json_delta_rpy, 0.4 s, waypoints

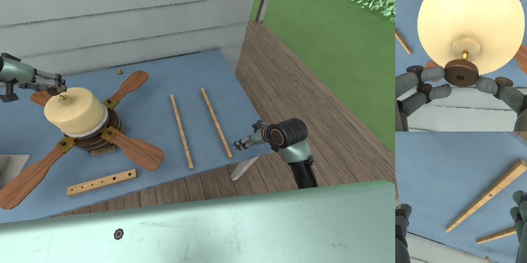R 417 -254 121, 48 10 -87, -59 77 -23, 126, tips 0 -75 146, 12 74 147, -12 74 147. L 549 424 324, 39 -15 -91, 10 99 -12, 31, tips 0 25 130, 12 -26 131, -12 -19 129. Base. Camera 119 -6 700, 50 -5 -87, -10 -99 0

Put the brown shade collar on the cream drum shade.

{"right": {"position": {"x": 0.2, "y": 0.0, "z": 0.0}, "rotation": {"roll": 0.0, "pitch": 0.1, "yaw": 0.0}, "thumb": {"thumb_x": 0.0, "thumb_y": 0.1, "thumb_z": 0.0}, "index": {"index_x": 0.0, "index_y": -0.1, "index_z": 0.0}, "middle": {"middle_x": 0.0, "middle_y": -0.1, "middle_z": 0.0}}, "left": {"position": {"x": 0.3, "y": -0.4, "z": -1.8}, "grip": 0.13, "thumb": {"thumb_x": 0.0, "thumb_y": -5.3, "thumb_z": -2.1}, "index": {"index_x": 0.0, "index_y": 7.4, "index_z": -2.1}, "middle": {"middle_x": 0.0, "middle_y": -0.5, "middle_z": 0.2}}, "base": {"forward": 0.1, "left": 0.0, "turn_left": 0.0}}
